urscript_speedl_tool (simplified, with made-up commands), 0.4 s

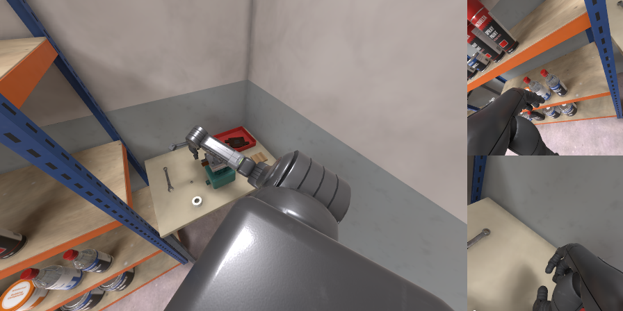R -205 600 556, 0 100 0, -47 1 88, 12, tips 18 28 106, 18 66 108, 6 43 74, -10 40 66, -21 39 59. L -394 575 -70, 0 100 0, 80 0 -60, 96, tips 15 12 123, 21 -106 124, 4 -106 125, -13 -107 122, -28 -104 102. Base. Head -58 47. Camera 717, 0 74 68, 100 0 0

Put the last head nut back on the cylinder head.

right: speedl(in_tool([0.107, -0.142, 0.133, 0.00, 0.01, 0.51]), a=5)
right: rq_move(222)
right: set_thumb([0.000, 0.000, 0.000])
right: set_index([0.000, 0.000, 0.000])
right: set_middle([0.000, 0.000, 0.000])
right: set_ring([0.000, 0.000, 0.000])
right: set_little([0.000, 0.000, 0.000])
left: speedl(in_tool([0.000, 0.001, 0.000, 0.00, 0.00, 0.00]), a=5)
left: rq_move(0)
left: set_thumb([0.000, 0.000, 0.000])
left: set_index([0.000, 0.000, 0.000])
left: set_middle([0.000, 0.000, 0.000])
left: set_ring([0.000, 0.000, 0.000])
left: set_little([0.000, 0.000, 0.000])
set_base([0.000, 0.000, 0.000])
set_head([0.00, 0.00])
